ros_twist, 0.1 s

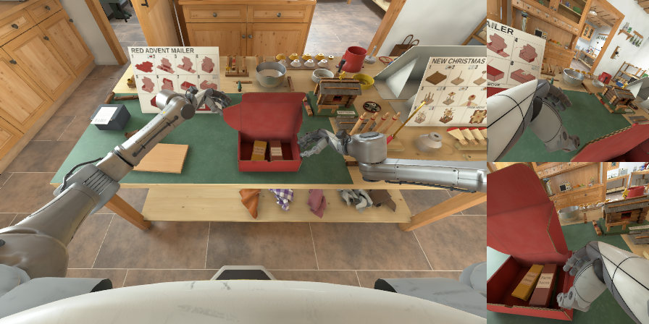R 599 -230 858, 3 71 -71, 98 -15 -11, 46, tips 14 20 134, 25 82 136, 6 82 135, -11 82 132. L 765 65 922, -1 -82 -58, -100 1 0, 60, tips 12 -13 134, 25 -89 135, 6 -89 135, -12 -89 131. Base. Head 0 54. Camera 128 -1 1428, 58 0 -82, 0 -100 0

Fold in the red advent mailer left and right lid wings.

right_twist: {linear: {x: 0.005, y: -0.001, z: -0.031}, angular: {x: 0.00, y: 0.00, z: 0.00}}
right_gripper: {position: 0.046}
right_thumb: {thumb_x: 0.000, thumb_y: 0.000, thumb_z: 0.000}
right_index: {index_x: 0.000, index_y: 0.000, index_z: 0.000}
right_middle: {middle_x: 0.000, middle_y: 0.000, middle_z: 0.000}
right_ring: {ring_x: 0.000, ring_y: 0.000, ring_z: 0.000}
left_twist: {linear: {x: 0.002, y: -0.001, z: -0.003}, angular: {x: 0.00, y: 0.00, z: 0.00}}
left_gripper: {position: 0.060}
left_thumb: {thumb_x: 0.000, thumb_y: 0.000, thumb_z: 0.000}
left_index: {index_x: 0.000, index_y: 0.000, index_z: 0.000}
left_middle: {middle_x: 0.000, middle_y: 0.000, middle_z: 0.000}
left_ring: {ring_x: 0.000, ring_y: 0.000, ring_z: 0.000}
cmd_vel: {linear: {x: 0.000, y: 0.000}, angular: {z: 0.00}}
head: {pan: 0.00, tilt: 0.00}
